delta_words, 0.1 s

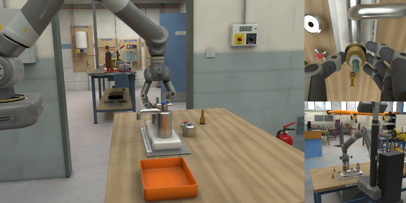R 18 228 1114, -1 100 0, -100 -1 -3, 38, tips 0 -31 176, 30 31 178, 0 30 180, -30 31 178. Camera 349, 0 19 98, 100 3 0

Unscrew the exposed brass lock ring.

R right 0 tipaway 0 open 29t500479499i500500500m500513500r500500500
